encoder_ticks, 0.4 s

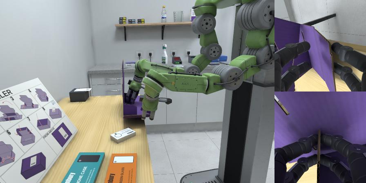R joints 10 -20 52 74 24 -104 -37, 520 -310 24, 31 -20 -93, 52 85 -1, 0, tips 18 -7 145, 18 5 145, -18 3 144, -18 -8 145. L joints 1 -13 65 46 85 -124 -60, 493 42 70, -5 -66 -75, 30 71 -64, 32, tips 18 24 147, 18 -23 147, -18 -24 147, -18 25 147. Torso joints 722. Base. Camera 707 860 404, -19 -95 -26, -98 21 -4
2162,1826,2635,2890,2324,870,1625,0,18,-7,145,18,5,145,-18,3,144,-18,-8,145,2062,1903,2790,2567,3016,638,1367,32,18,24,147,18,-23,147,-18,-24,147,-18,25,147,722,0,0,2048

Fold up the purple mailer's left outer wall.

2164,1833,2622,2873,2326,875,1621,0,19,24,124,18,-37,110,-18,-38,109,-18,36,111,2017,1962,2867,2461,3113,595,1562,32,18,24,147,18,-23,147,-18,-24,147,-18,24,146,722,0,0,2048
